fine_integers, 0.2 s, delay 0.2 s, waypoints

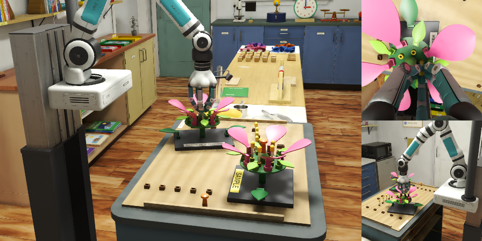R 485 89 153, 0 -1 -100, -61 -79 1, 7, tips 0 -11 146, 10 -3 146, 7 10 146, -7 10 146, -11 -4 146. Base. Camera 770 -1396 634, -23 92 -33, 97 23 -3
48488,8907,15329,29654,-10152,73,738,0,-1080,14614,1032,-295,14642,679,962,14633,-741,1007,14623,-1135,-368,14624,0,0,0

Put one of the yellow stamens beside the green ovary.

48438,8907,14616,29740,-10178,7,3145,0,1732,12406,-2680,910,11031,-1526,-2243,11128,1561,-2199,11117,2568,943,11120,-46,-47,0
